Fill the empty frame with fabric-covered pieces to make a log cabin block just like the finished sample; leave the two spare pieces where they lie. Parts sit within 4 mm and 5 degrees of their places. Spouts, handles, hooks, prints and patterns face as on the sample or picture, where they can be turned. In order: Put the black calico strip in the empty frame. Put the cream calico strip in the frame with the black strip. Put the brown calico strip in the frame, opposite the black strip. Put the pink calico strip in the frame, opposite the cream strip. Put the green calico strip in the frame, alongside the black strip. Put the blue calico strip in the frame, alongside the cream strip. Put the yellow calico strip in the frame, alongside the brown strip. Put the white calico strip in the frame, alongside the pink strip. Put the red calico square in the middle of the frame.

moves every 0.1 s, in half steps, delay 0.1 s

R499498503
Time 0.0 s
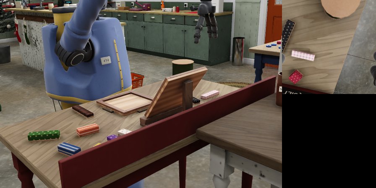C518 R579562660500600500560501580152t500408677i515590678m485590678e471466624

hold
R499500503e507500496
Re509494492
Re511490487
Re514488485
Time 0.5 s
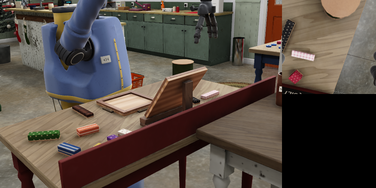C518 R579562660500600500560500580152t500408677i515590678m485590678e471465623

Re513486483
Re515484482
Re517482481
R500500504e517480481
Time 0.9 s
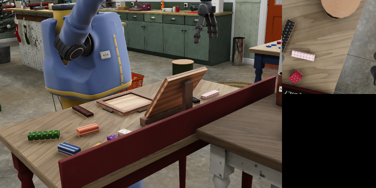C518 R579562660500600500561501580152t500408677i515590678m485590678e473461620

Re517480481
R499498503e515482482
Re516484484
Re514486485
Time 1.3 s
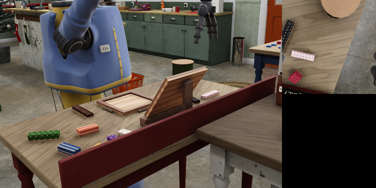C518 R579562660499600500560501580152t500408677i515590678m485590678e476456616

Re512488488
Re511490491
R499496503
Re507498496
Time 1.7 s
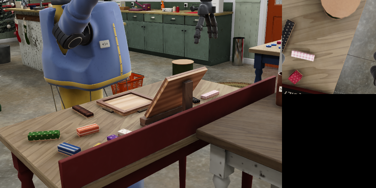C518 R579562660500600500560500580152t500408677i515590678m485590678e478453614

hold
hold
hold
hold
hold
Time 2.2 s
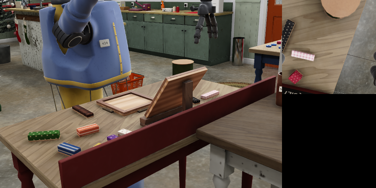C518 R579562660500600500560500580152t500408677i515590678m485590678e478452613

B498501493
B494502477
B490503460
B487505447
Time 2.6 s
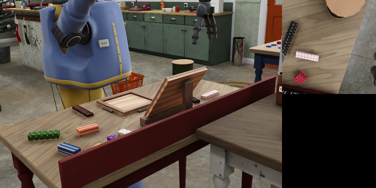C518 R575562654499600500564501577152t500408677i515590678m485590678e474452613

B485506439
B485506438
B486505443
B488504454
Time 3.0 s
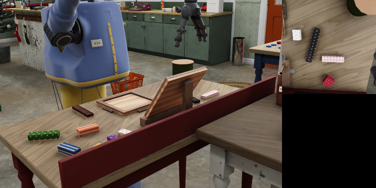C518 R554561634500600500577500564152t500408677i515590678m485590678e449452611

B492503470
B497501487
hold
hold
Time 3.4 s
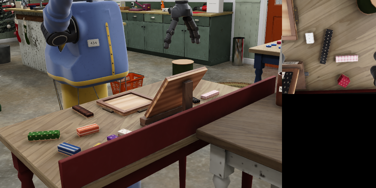C518 R545561627500600500581500558152t500408677i515590678m485590678e435452612

hold
hold
hold
hold
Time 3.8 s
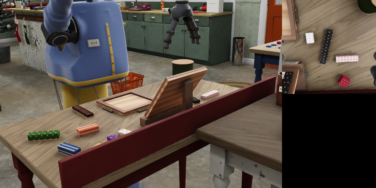C518 R545562627500600500581500558152t500408677i515590678m485590678e435452612

hold
R501500502
hold
hold
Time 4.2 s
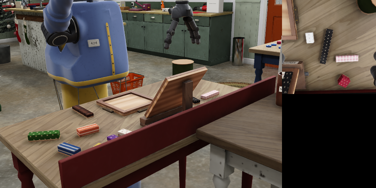C518 R545562627500600500581500558152t500408677i515590678m485590678e435452612

hold
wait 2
R500510504t500505500i500495500m500495500
R500522504t500512500i500488500m500488500
R501528502500502500500i500489500m500489500
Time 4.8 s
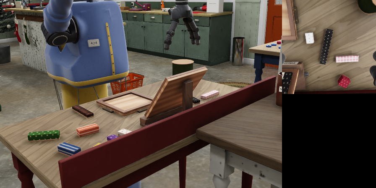C518 R545564627500600500581500558152t500411677i515587679m485587679e436453612

R501528502t500510499i500490499m500490499
R500528504500502500500t500507499i500490499m500490499
R499526505500504500500t500507500i500489500m500489500
R500526504t500506500i500488500m500488500
